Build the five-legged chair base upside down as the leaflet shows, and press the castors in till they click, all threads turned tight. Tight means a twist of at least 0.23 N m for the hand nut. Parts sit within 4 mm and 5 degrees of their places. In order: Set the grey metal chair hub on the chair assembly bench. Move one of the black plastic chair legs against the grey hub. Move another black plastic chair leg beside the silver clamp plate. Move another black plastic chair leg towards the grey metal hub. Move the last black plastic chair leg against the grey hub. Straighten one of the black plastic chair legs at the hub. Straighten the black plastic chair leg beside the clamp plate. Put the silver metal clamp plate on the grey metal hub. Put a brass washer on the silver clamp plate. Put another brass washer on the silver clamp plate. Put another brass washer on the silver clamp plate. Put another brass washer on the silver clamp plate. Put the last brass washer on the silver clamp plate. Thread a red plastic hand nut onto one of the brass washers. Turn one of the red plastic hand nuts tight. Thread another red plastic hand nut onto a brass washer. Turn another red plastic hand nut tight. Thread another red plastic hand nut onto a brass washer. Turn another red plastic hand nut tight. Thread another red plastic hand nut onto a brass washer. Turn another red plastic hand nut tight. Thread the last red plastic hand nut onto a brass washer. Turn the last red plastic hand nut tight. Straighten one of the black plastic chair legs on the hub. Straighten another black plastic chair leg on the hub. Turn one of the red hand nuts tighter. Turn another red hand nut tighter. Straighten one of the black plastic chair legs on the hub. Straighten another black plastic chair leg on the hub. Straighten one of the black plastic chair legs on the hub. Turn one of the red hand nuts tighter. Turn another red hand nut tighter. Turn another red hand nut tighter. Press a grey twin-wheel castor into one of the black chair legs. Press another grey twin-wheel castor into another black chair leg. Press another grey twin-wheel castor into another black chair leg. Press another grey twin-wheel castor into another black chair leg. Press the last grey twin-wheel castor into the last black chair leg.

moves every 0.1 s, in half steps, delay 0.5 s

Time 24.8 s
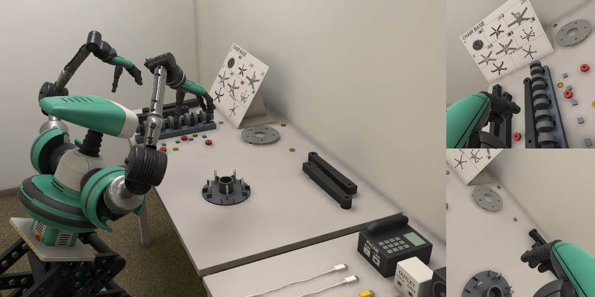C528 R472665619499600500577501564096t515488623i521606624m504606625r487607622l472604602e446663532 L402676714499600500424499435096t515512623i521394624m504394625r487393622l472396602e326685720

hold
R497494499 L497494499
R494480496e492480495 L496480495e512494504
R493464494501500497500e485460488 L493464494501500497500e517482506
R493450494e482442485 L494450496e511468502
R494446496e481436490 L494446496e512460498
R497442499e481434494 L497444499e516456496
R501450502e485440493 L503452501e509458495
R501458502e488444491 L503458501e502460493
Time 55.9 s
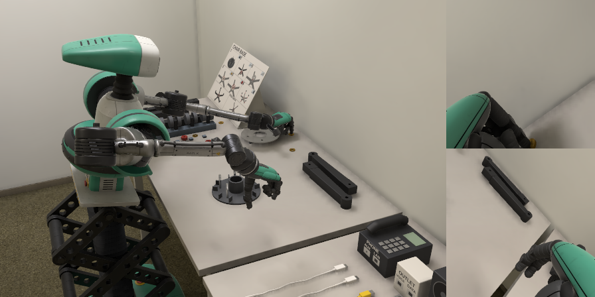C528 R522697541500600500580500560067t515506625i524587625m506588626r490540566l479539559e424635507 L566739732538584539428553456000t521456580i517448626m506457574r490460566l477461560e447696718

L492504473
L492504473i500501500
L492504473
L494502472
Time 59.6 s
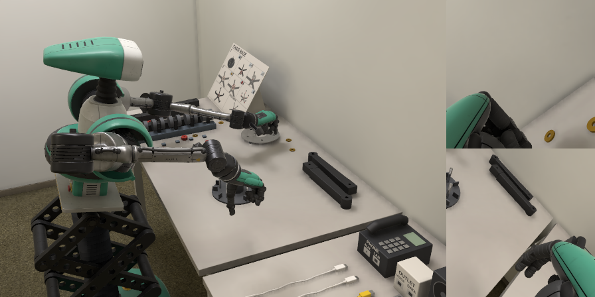C528 R510698534500600500580500560067t515506625i524587625m506588626r490540566l479539559e412635500 L547727710537584539428553456000t521456580i518454624m506457574r490460566l477461560e432695714

L435478562465514538500
L440478558466512536500e468462535
L453484545472510529500
L465490532480506522500
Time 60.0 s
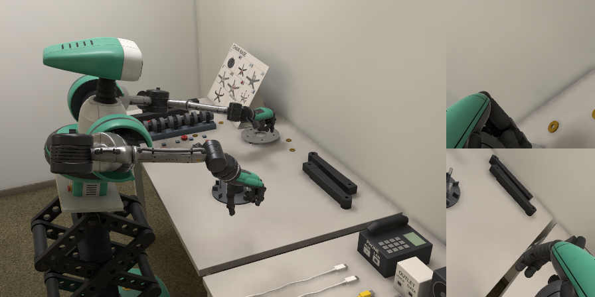C528 R510698534500600500580500560067t515506625i524587625m506588626r490540566l479539559e412635500 L543726714530590531421542454000t521456580i518454624m506457574r490460566l477461560e429693718

L483494517
L494496507497502503500
hold
hold
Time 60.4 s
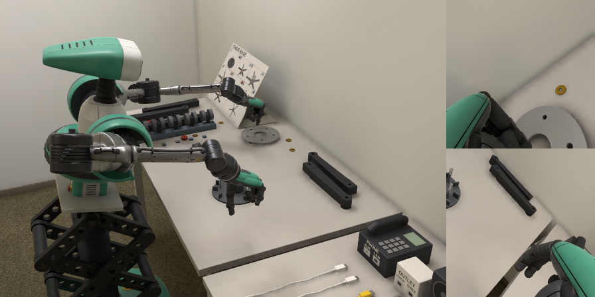C528 R510697534500600500580500560067t515506625i524587625m506588626r490540566l479539559e412636500 L529723726507600506411510456000t521456580i518454624m506457574r490460566l477461560e420687727

hold
hold
hold
L499500498
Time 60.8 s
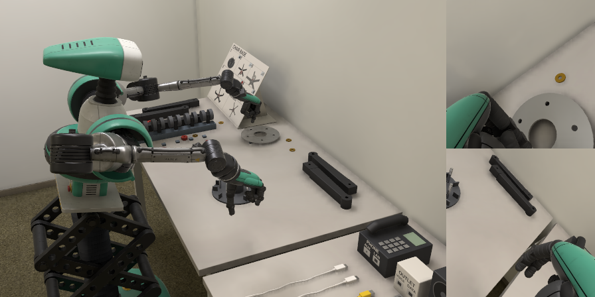C528 R510697534500600500580500560067t515506625i524587625m506588626r490540566l479539559e411636500 L525722728501600500409500458000t521456580i518454624m506457574r490460566l477461560e419684729

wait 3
L508524504
L517550506
L522564507
L521562505
L511554502
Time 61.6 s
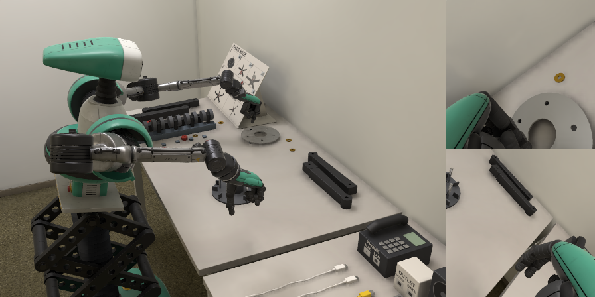C528 R510697534500600500580500560067t515506625i524587625m506588626r490540566l479539559e412636500 L525722728500600500409500458000t521456580i518454624m506457574r490460566l477461560e419685729

L500540500
L487524494
L477510489
L467508486e472498517
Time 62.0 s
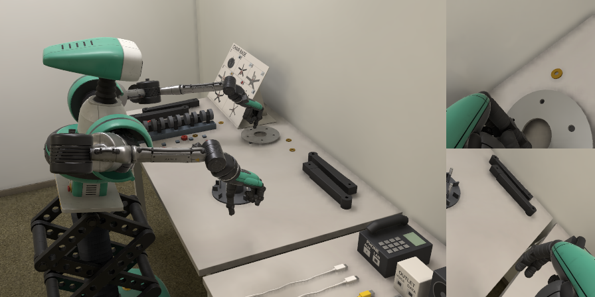C528 R510697534500600500580500560067t515506625i524587625m506588626r490540566l479539559e411636500 L528730729500600500409500458000t521456580i518454624m506457574r490460566l477461560e421687727

L463508486
L462508484
L462508484
L462508484i500499501
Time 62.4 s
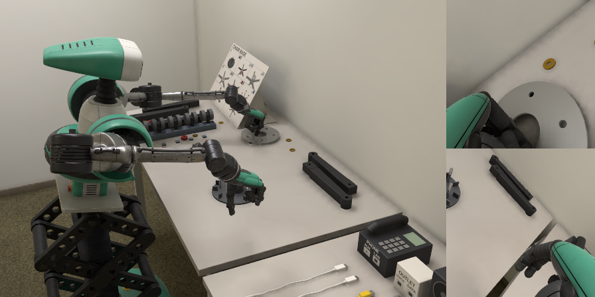C528 R510697534500600500580500560067t515506625i524587625m506588626r490540566l479539559e412636500 L530739729501600500409500458000t521456580i518454624m506457574r490460566l477461560e421691725

L462508484
L462508484i500499500
L461510482500500504500i500501500
L463512480i501506498
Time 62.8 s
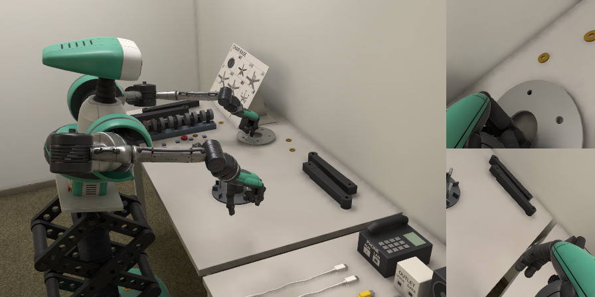C528 R510697534500600500580500560067t515506625i524587625m506588626r490540566l479539559e412635500 L524739727502600500409502458000t521456580i517452624m506457574r490460566l477461560e415691729

L465512474i501508498
L480512463
L500512453i501508497
L519510446i501504499
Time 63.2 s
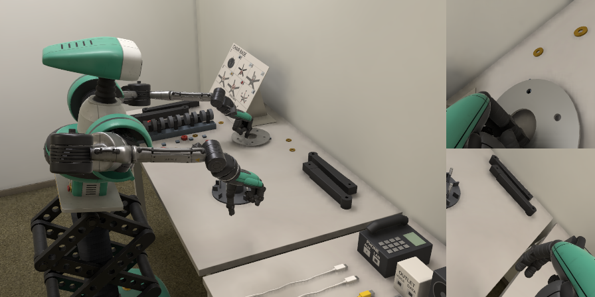C528 R510697534500600500580500560067t515506625i524587625m506588626r490540566l479539559e412635500 L516738723502600500409502458000t521456580i517447626m506457574r490460566l477461560e409691732

L531510444i501505498e544506480
L536508446i501503499
L538508448i500501500
L538506448
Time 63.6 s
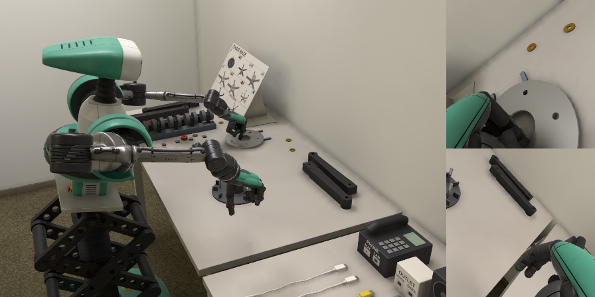C528 R510697534500600500580500560067t515506625i524587625m506588626r490540566l479539559e412635500 L510738718502600501409502458000t521456580i517449625m506457574r490460566l477461560e405691733

L536506446i499497501
L536506446i499498501
L538506448
L538506448i499497501
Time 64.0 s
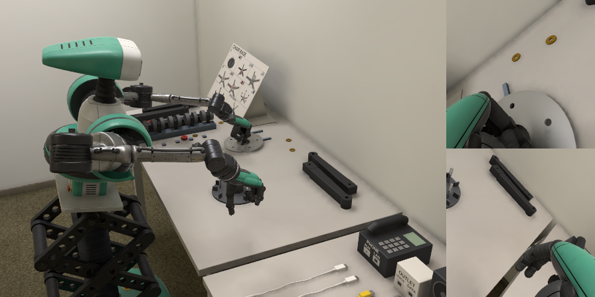C528 R510697534500600500580500560067t515506625i524587625m506588626r490540566l479539559e412635500 L515739708500600500409501458000t521456580i518458622m506457574r490460566l477461560e413692729

L538506448i499494502e543498465
L538506448
L536506448
L533506452i499493502
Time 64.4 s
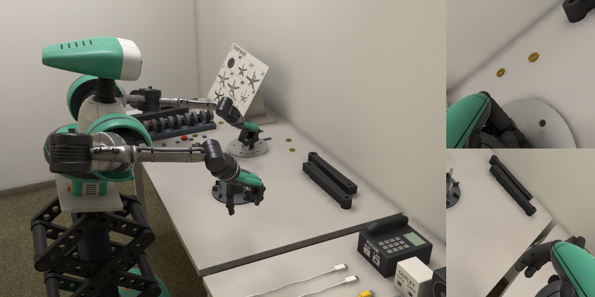C528 R509697534500600500580500560067t515506625i524587625m506588626r490540566l479539559e412635500 L522739699500600500409500458000t521456580i518457623m506457574r490460566l477461560e422694723

L526506461i499494502
L510506481i499493503
L496500501i498492503
L493476509i499493502
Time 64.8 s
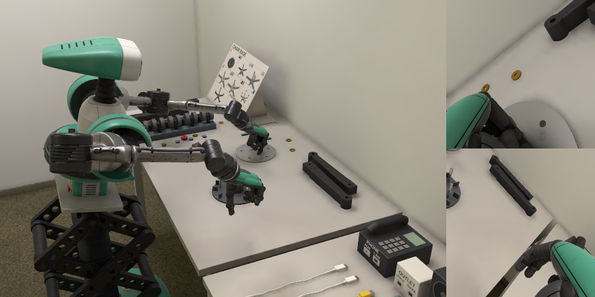C528 R509697534500600500580500560067t515506625i524587625m506588626r490540566l479539559e412635500 L531739688500600500409500458000t521456580i518457623m506457574r490460566l477461560e431694716

L492448503i499496501
L486420486i500501500
L476412475i500501500e504466511
L476424475i501504499e505468509
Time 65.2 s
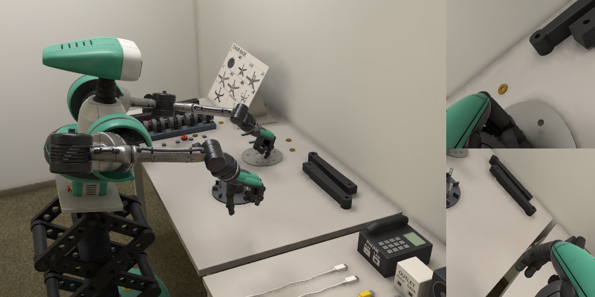C528 R510697534500600500580500560067t515506625i524587625m506588626r490540566l479539559e412635500 L536739681500600500409500458000t521456580i518455623m506457574r490460566l477461560e437694710

L482446481e506476504
L492472490
L497488497
hold
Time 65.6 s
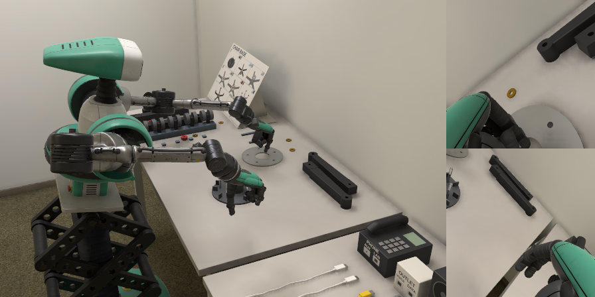C528 R510697534500600500580500560067t515506625i524587625m506588626r490540566l479539559e412636500 L534729681500600500409500458000t521456580i517449625m506457574r490460566l477461560e436691712

hold
hold
Re499516492
Re498534484
